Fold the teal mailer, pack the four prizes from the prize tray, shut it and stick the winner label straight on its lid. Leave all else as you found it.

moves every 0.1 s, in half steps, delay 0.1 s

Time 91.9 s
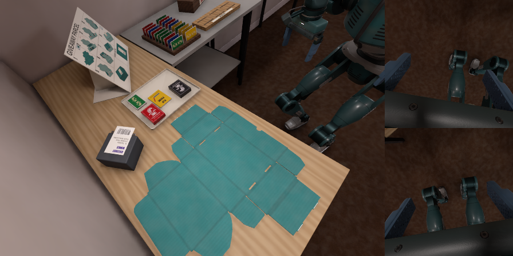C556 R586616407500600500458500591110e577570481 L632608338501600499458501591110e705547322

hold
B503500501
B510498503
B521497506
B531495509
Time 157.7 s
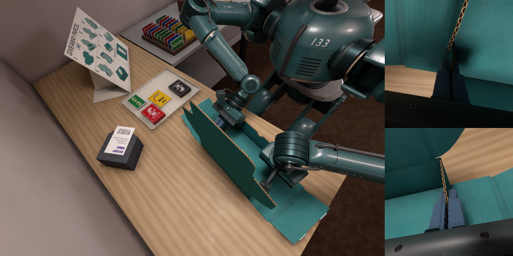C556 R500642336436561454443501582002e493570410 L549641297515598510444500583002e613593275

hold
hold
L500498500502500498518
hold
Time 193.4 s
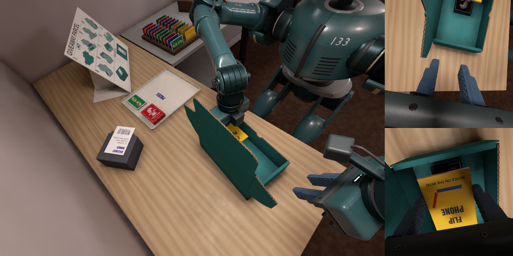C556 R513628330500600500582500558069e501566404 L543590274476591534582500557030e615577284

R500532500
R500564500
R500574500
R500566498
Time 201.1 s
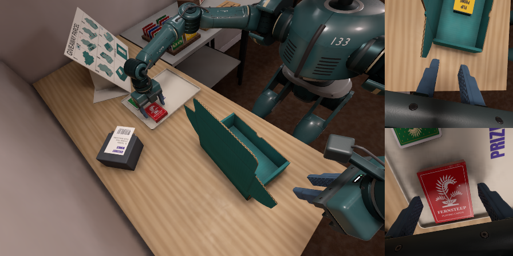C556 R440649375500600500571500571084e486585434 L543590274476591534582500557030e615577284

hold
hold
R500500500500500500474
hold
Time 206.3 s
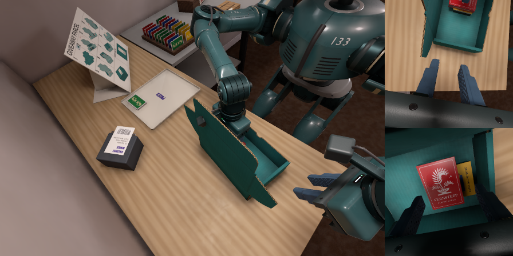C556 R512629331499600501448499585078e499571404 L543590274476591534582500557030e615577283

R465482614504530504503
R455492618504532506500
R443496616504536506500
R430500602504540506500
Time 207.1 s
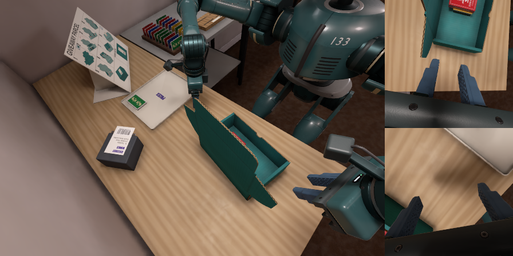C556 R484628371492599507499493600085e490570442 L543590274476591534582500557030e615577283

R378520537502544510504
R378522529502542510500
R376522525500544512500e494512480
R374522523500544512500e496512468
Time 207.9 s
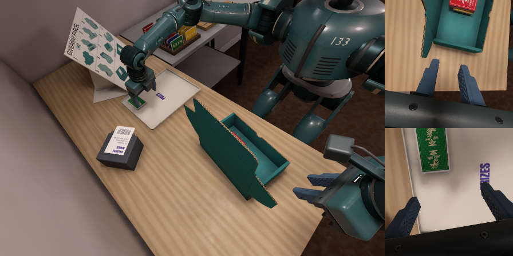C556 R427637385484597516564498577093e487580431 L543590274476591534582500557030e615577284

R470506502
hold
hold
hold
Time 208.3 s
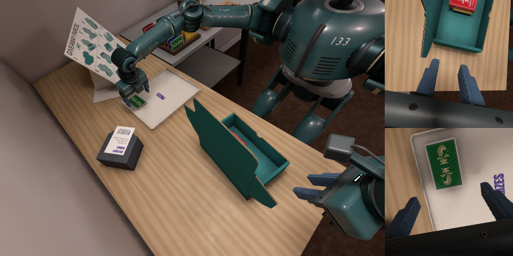C556 R423638385482597516567500574093e488581428 L543590274476591534582500557030e615577284

hold
hold
R498500498
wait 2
R494518528500502500491
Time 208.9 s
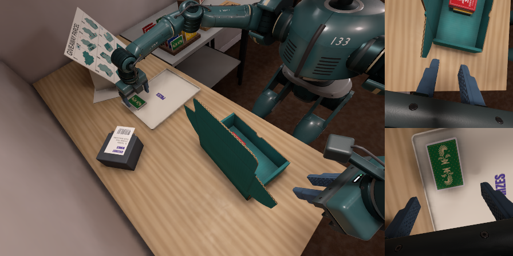C556 R423638385482597516567500574093e488581428 L543590274476591534582500557030e615577283

R488534556500502500483
R486542562
R488540552
R494534532
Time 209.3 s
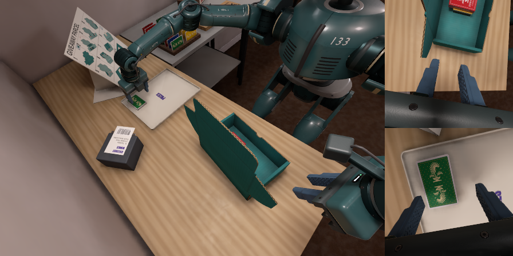C556 R421645396482597516568500573076e486584438 L543590274476591534582500557030e615577283

R498526512
R500514502
R500504500
hold
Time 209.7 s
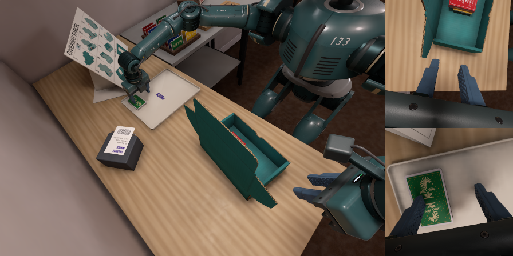C556 R420650399482597516568500573076e486585439 L543590274476591534582500557030e615577284

hold
R504502504
R510502508
R512504514
R512504514
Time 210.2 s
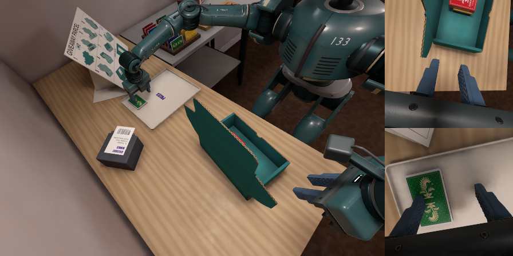C556 R421650400482597516568501573076e486585441 L543590274476591534582500557030e615577283

hold
R502500502
R502484496
R504466488502502500509
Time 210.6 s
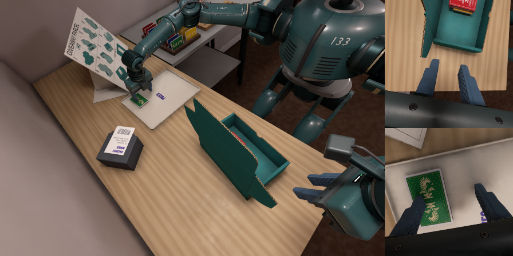C556 R423650401482597516568501573076e486584444 L543590274476591534582500557030e615577283

R508458468
R510460448500500500517
R512462442
R512466446
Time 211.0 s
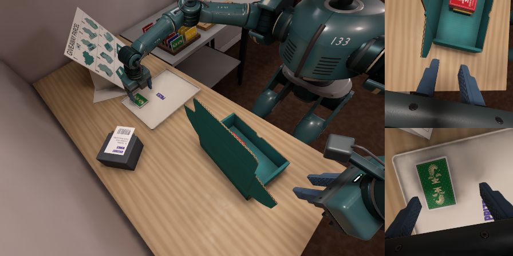C556 R424642394482597516568500573093e486581439 L543590274476591534582500557030e615577284

R508480466
hold
hold
hold
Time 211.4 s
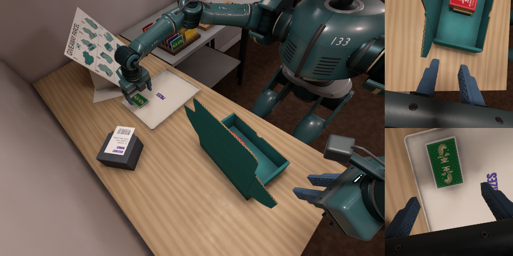C556 R426637387482597517568500573093e487579433 L543590274476591534582500557030e615577283

hold
R480520518500500500490
R462540538500500500482
R460550542
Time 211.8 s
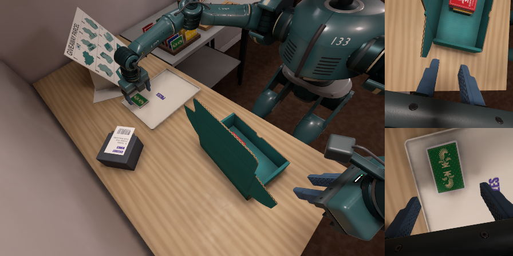C556 R423640390482597517568500573086e487581433 L543590274476591534582500557030e615577284

R468546532
R482540518
R494534506
R498518502
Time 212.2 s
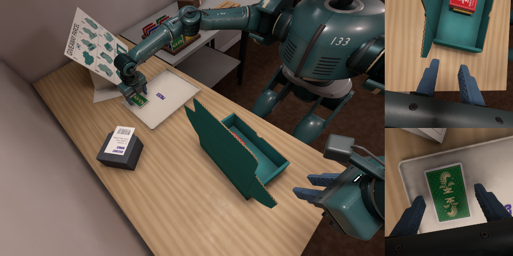C556 R418650396482597517568500573075e486587433 L543590274476591534582500557030e615577283

R500506500
hold
R500500500500500500474
hold
hold
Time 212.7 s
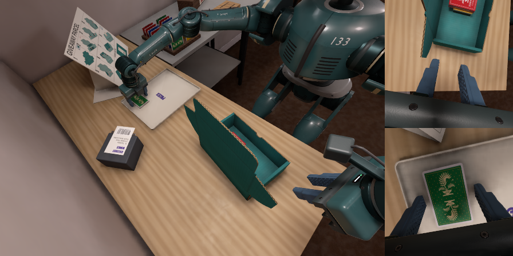C556 R417652396482597517568500573065e486588433 L543590274476591534582500557030e615577284

hold
hold
hold
hold
R500500500500500500490
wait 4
R500466500
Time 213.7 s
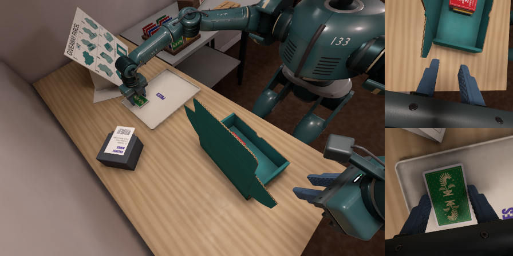C556 R417652396482597516568500573056e486588433 L543590274476591534582500557030e615577283

R508436496500496498500
R540434480500486498500e506454526
R576448464500476498500e508448546
R602462452500468496500
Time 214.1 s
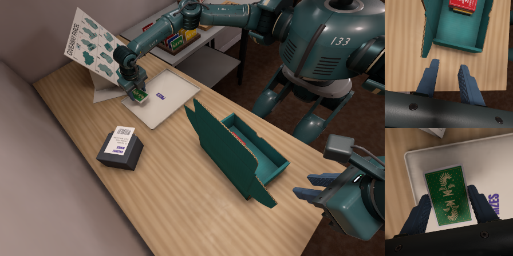C556 R423640392481597515563500578056e486582436 L543590274476591534582500557030e615577283

R612476447498464494500
R618482443498460494500
R622482443498460496500
R620482441498460496500e508476500
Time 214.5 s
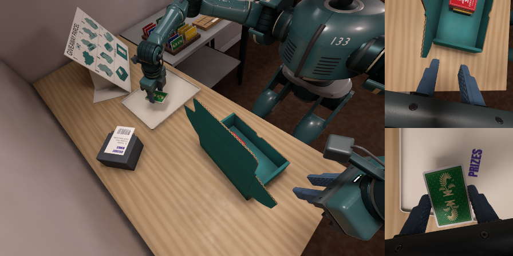C556 R452633379481598507535500594056e489574446 L543590274476591534582500557030e615577283

R618484443500460496500
R620484441500460498500
R618482439498460498500
R618484437498460498500
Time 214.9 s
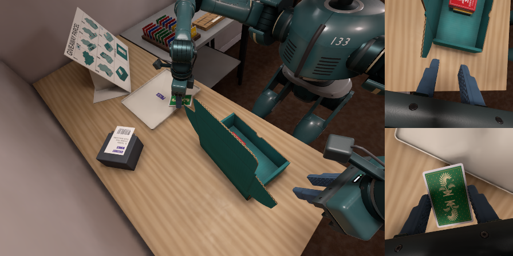C556 R475630368480598502508500600056e490570443 L543590274476591534582500557030e615577284

R616486433500460500500e512474442
R612486427500458502500e518472430
R606486418498456502500e522478420
R592492408498456502500e524490410
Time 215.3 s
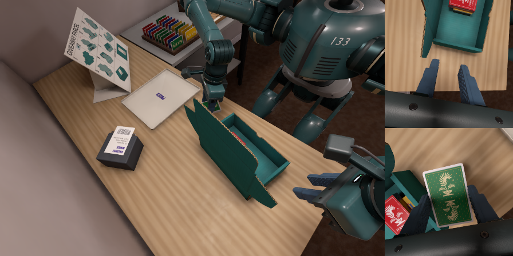C556 R501627353480598495476500597056e493565430 L543590274476591534582500557030e615577284

R574500396498458502500e530498402
R545508382498460504500
R515512382498464504500
R500510424498478502500
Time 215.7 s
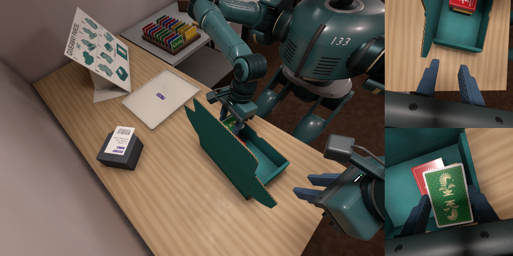C556 R515627326481597488445500583056e502566404 L543590274476591534582500557030e615577283

hold
hold
hold
hold
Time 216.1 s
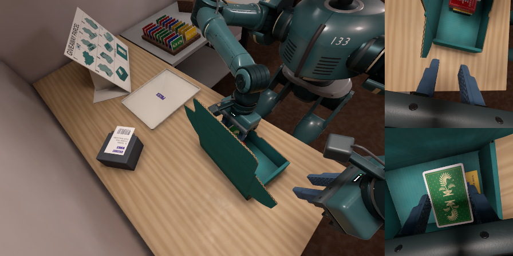C556 R514628323481597486442500581056e502567402 L543590274476591534582500557030e615577283

hold
R498500500
R498500500
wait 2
R500536500
R500568500
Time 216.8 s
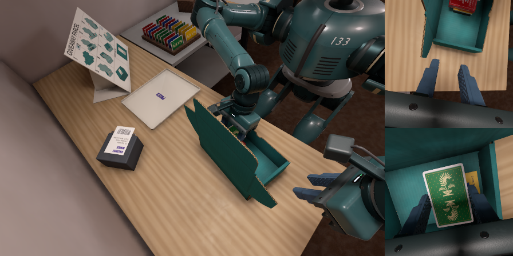C556 R514629323481597486442500582056e502567402 L543590274476591534582500557030e615577283

R498564500
R500536500500500502512
R500516502
R500506500
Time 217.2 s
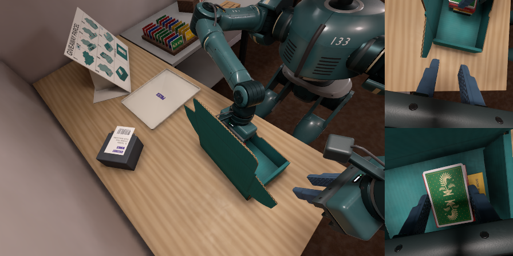C556 R514640323480597486442499582066e501572400 L543590274476591534582500557030e615577283

hold
hold
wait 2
R500458504498504498500
R496418512494512492492
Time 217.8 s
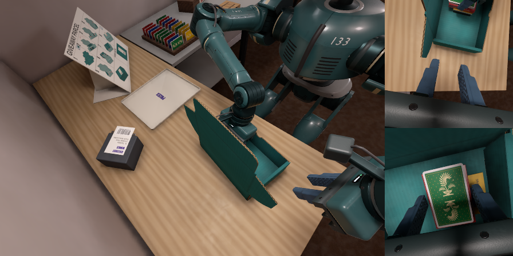C556 R514641323480597486442499582068e501572400 L543590274476591534582500557030e615577283

R484412532486536480500e482464560
R472428552480560468488e470476586
R468436562480570462500e466490600
R466442564482574458492e470500600
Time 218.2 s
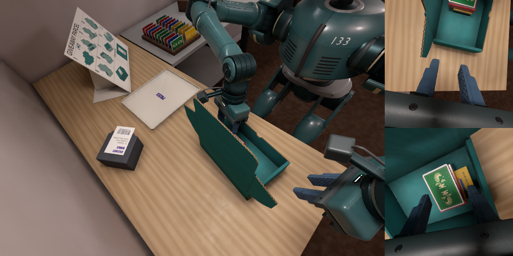C556 R510623330490598481467515593052e497566413 L543590274476591534582500557030e615577283

R464446560484574454500e476506596
R458452558488572452493e482510588
R450458554494570452500
R442464548498570450492
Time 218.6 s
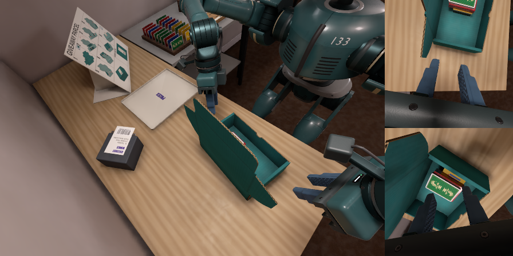C556 R500610345512594468537525589037e490568438 L543590274476591534582500557030e615577283

R430474542500570446500
R426482534502564448500
R454492520504536470500
R484498506502512490500
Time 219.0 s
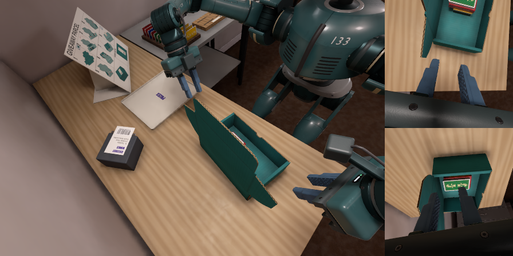C556 R485604353528587459581501559029e489572446 L543590274476591534582500557030e615577283

hold
hold
hold
hold
R502500498
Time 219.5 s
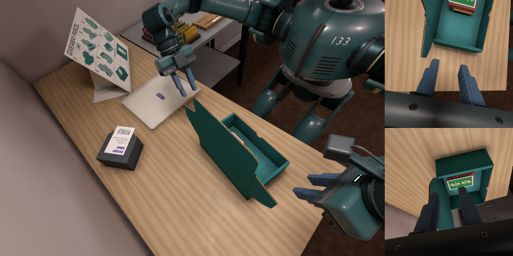C556 R485604353529586459582500558029e489572446 L543590274476591534582500557030e615577283

R504500498
hold
hold
hold
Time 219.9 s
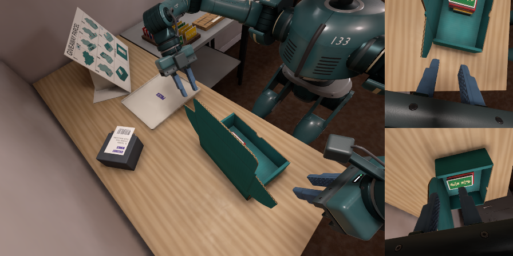C556 R485604353529587459582500558029e489572446 L543590274476591534582500557030e615577283

R482506476 L468508486502500500500
R466516454500500498493 L440520474502500498492
R476534444490500488500 L438542486
R498542446476502482490 L456556504500500498486
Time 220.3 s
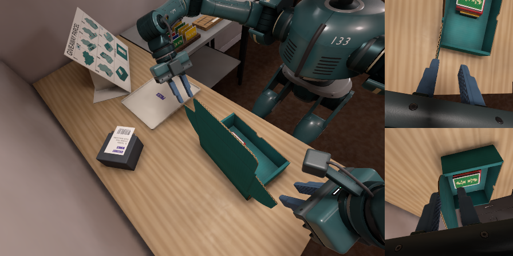C556 R481607346531586459582499558023e489573440 L535593270477590536582499557026e606575287

R512540458472502482500e490540506 L474552512
R516532472478500486500 L484542514
R510518486486502492500 L494524508
L500506502
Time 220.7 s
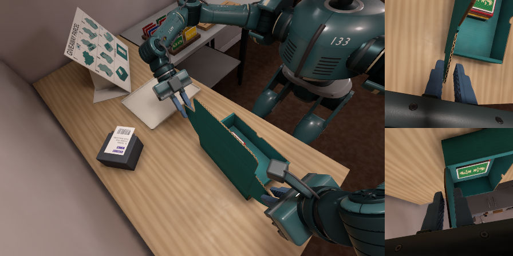C556 R483615338540573445582498557016e487581439 L529604273477591536582498557016e602581288

hold
R500500500500500500484 L500500500500500500484
hold
hold
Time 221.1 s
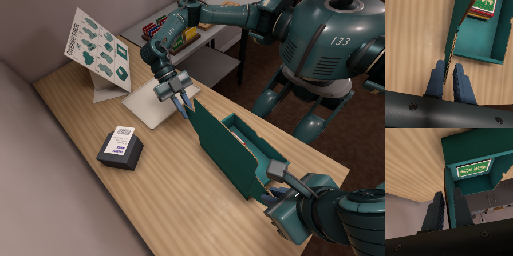C556 R484615338540572443582499557011e486582440 L529604273477591536582498557010e603581288

hold
hold
hold
R510500506500526500500 L508500508500472500500e544504476
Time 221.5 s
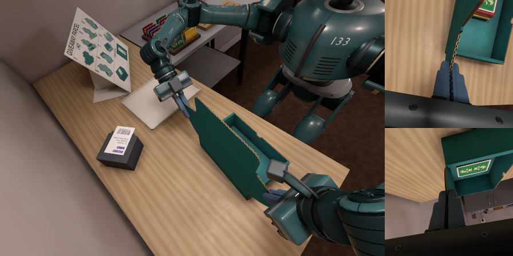C556 R484615338540572443582499557002e486582440 L529604273477591535582499557002e603582287

R520502510502552502500 L516498514498446500500
R526502510502562502500 L518498520500438500500
R526502508502562500500 L512498520500438498500
R526502504502560500500e522440520 L510498522500442498500
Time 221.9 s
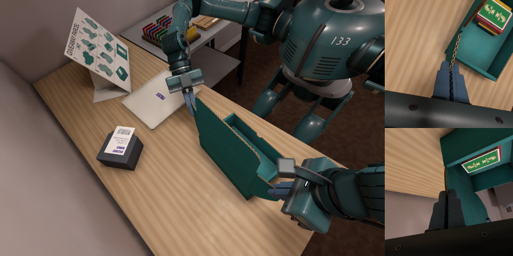C556 R488615340516572432597499522002e488578450 L532604276465591523554500584002e616584282

R524502502502556500500e526428500 L510498522500444500500
R522502498504554500500e526430480 L506498522500446500500
R522502496504554500500e520444464 L504498522500446498500
R522502492504556500500e516454448 L500498524500444498500
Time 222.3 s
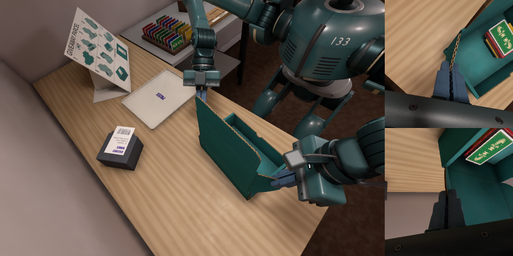C556 R494615340486572432598499479002e493564452 L534604281458591506514500599002e626583279

R524502488502560500500e520452428 L498498524500440500500
R524502486502560500500e528450412 L496498524502440500500
R522502482502562500500 L494498526502438500500
R520502480502562500500 L490498526500438500500e466468516
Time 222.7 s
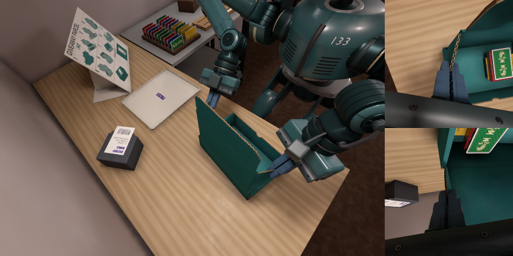C556 R499615338457572445578499438002e498554439 L534604286460591486468500595002e626579280

R518502478502562500500 L486498524500440500500
R518506482498550506500 L494502522498452506500
R520514496488524518500 L510508520490476518500
R518520508484504528500e524490466 L522514520484496526500
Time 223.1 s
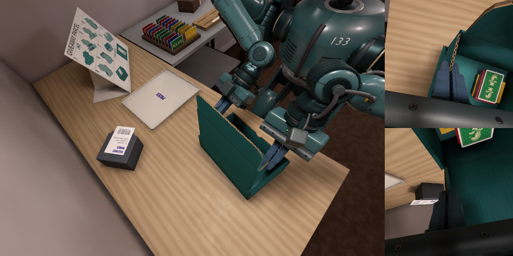C556 R503616335434566464547498411002e508547415 L533605291463587467432500574002e621574283

R518522512482496530500e524494468 L526518520482504528500
R514522510484494530500 L524520518482506526500
R512522508486492530500 L522520516482506524500
R510522510488490530500 L520520514482508522500
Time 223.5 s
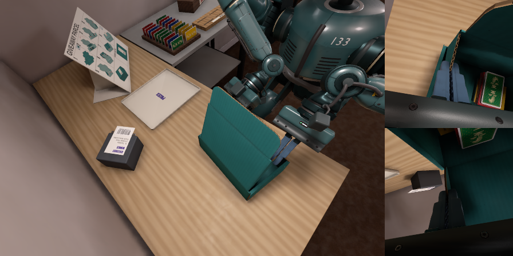C556 R506620338424544453551496414002e513547408 L539610295445571455434497575002e631579279

R508522510490488528500 L520520512482510520500
R508516508494490522500 L514516510486508516500
R504510502498496512500 L506508506e514504498
R502504498 L500500502500504500500
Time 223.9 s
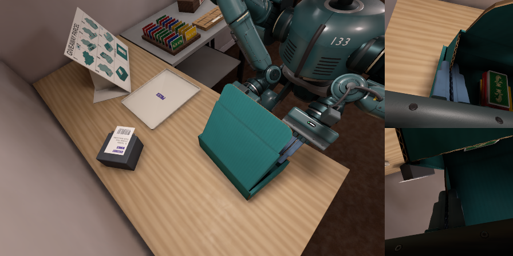C556 R507623340422530445557499418002e514549403 L542613296436558451438497578002e637583278

hold
hold
L498498502500502498518
hold
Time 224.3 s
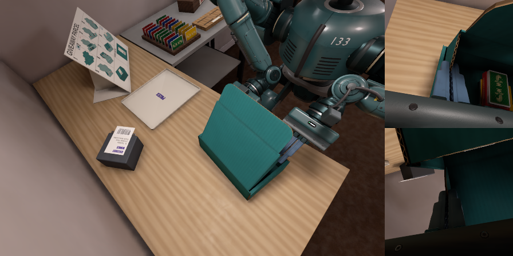C556 R507623340422530445557499418002e514550402 L542613296435558451438498579002e637583278

R500502498502500502500
L500500498502500500500
L510490506500502500505
L530466520498504496500
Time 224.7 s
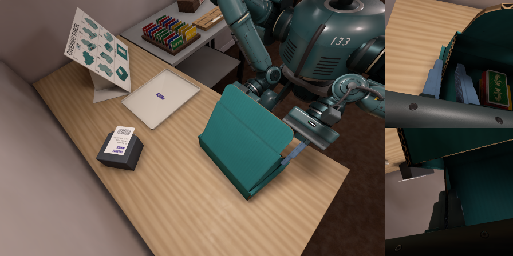C556 R508623340422529445558500418002e514550402 L542613297435559452439497579024e637583278

L538440522490512482510
L524420508480530462500
L510410492474546450511
L504408486472552446500
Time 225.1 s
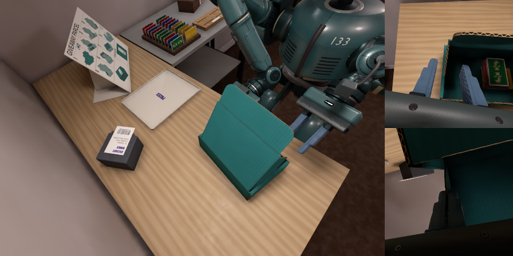C556 R508623340422529445557500418002e514550402 L549596299441568457460522589044e641573281

L496412484474556446511
L482416482476560448500
L460430482478558454508e440452526
L426456482482552462500e414458532
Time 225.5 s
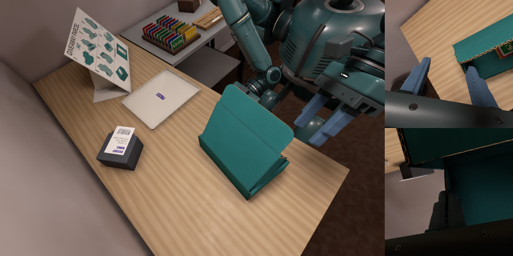C556 R508623340422529445557500418002e514550402 L546579296452581466507542591059e636565284

L404488494486550464509
L404520520488556464500
L420538542488560466508
L444546556490558468500
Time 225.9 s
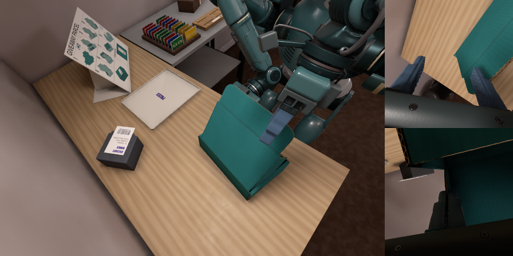C556 R508623340422529445557500418002e514550402 L525579299466591477560540569078e609559294

L474546552496546472500
L502538534502522480500
L518534518508504486500
L518538512512500486500e498512494
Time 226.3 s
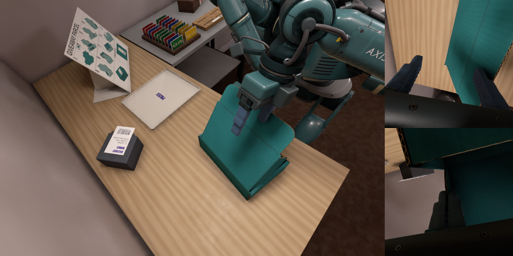C556 R508624340422529445557500418002e514550402 L523587308478596484579527555077e602562296

L514544510512500484500
L510550506510500484500
L508552504512498482500
L508550504512498480500
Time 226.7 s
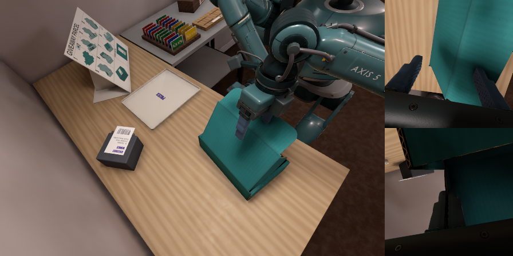C556 R508624340422528445557500418002e514550401 L526595310491599494582511557078e599566296

L506548504514500480500
L500548500516500478500
L492548492516498474500e460524520
L484548488518498472500e450518534
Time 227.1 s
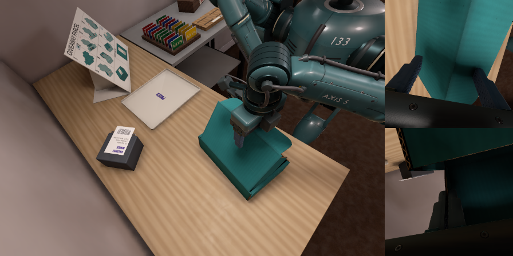C556 R508624339422528445557500418002e514550401 L526603310506600505582492557078e595570297

L486540490516500476491e456514536
L496526496510500484500e470508524
L504512500506498488482e486502514
L506508502506498490500e492496512
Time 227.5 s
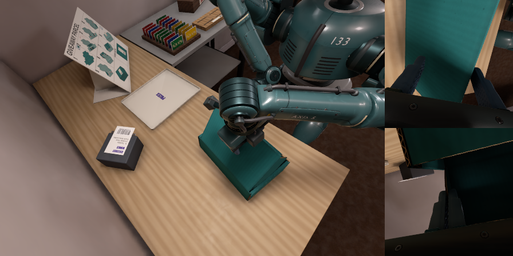C556 R507624339422529445557500418002e514550402 L525609309523596516579472555065e585572304

L504506502504500494500
hold
hold
R500500500500500500516 L500504498500498500500
